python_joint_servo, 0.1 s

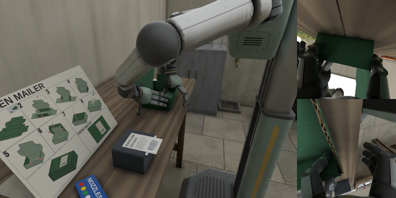R joints 81 13 -108 108 -55 -2 3, 326 76 39, -24 31 -92, -97 0 25, 84, tips 0 -51 144, 23 51 147, 0 50 146, -23 50 146. L joints 71 53 -107 97 -29 34 -45, 444 96 55, -17 -82 -55, 98 -12 -13, 126, tips 0 75 145, 23 -74 147, 0 -80 144, -23 -71 148. Torso joints 821. Base. Camera 168 901 460, 31 -85 -43, -94 -34 -1
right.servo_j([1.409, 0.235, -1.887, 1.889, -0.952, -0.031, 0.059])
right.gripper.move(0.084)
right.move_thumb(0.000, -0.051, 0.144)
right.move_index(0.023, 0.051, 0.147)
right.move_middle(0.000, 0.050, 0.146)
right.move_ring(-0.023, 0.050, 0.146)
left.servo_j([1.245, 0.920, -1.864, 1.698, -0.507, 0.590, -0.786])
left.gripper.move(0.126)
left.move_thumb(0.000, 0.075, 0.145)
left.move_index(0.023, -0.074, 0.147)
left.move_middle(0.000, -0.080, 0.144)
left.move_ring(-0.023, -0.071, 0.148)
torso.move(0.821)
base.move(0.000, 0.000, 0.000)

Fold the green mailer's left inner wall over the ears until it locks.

right.servo_j([1.404, 0.224, -1.888, 1.867, -0.941, -0.008, 0.023])
right.gripper.move(0.086)
right.move_thumb(0.000, -0.053, 0.145)
left.servo_j([1.219, 0.931, -1.870, 1.719, -0.474, 0.528, -0.811])
left.gripper.move(0.121)
left.move_thumb(0.000, 0.072, 0.147)
left.move_index(0.023, -0.074, 0.146)
left.move_middle(0.000, -0.068, 0.149)
left.move_ring(-0.023, -0.061, 0.151)
torso.move(0.820)
